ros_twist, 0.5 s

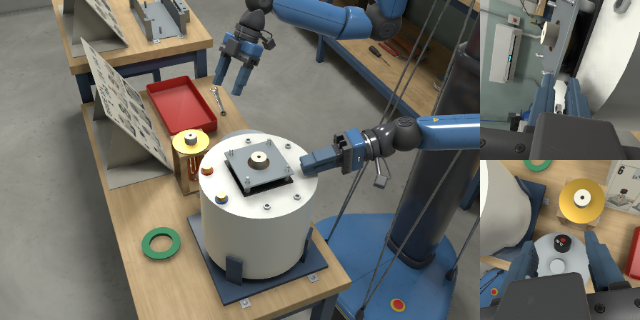R 464 -322 1013, 51 15 -85, 28 -96 0, 56. L 452 -3 993, 93 -31 -21, -24 -7 -97, 16. Base. Camera 955 526 1691, -38 -61 -69, -85 52 1

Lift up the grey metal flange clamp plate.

right_twist: {linear: {x: 0.000, y: 0.000, z: 0.000}, angular: {x: 0.00, y: 0.00, z: 0.00}}
right_gripper: {position: 0.056}
left_twist: {linear: {x: 0.006, y: -0.034, z: -0.006}, angular: {x: 0.13, y: -0.45, z: -0.05}}
left_gripper: {position: 0.016}
cmd_vel: {linear: {x: 0.000, y: 0.000}, angular: {z: 0.000}}
